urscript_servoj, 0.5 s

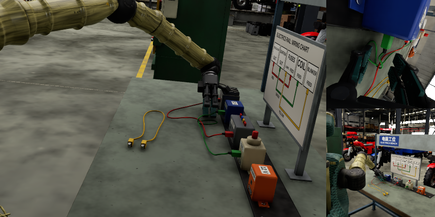R joints 102 -11 -24 49 -18 -96 44, 868 -357 46, -58 -64 -51, -37 -35 86, 46. Torso joints 586. Camera -160 -1254 477, 63 71 -32, 77 -64 9
servoj([1.7822, -0.1896, -0.4220, 0.8491, -0.3141, -1.6742, 0.7762])
rq_move(151)
set_torso([0.586])

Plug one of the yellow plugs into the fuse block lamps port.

servoj([2.0821, -0.1890, -0.2839, 1.1541, -0.1539, -1.3819, 0.7650])
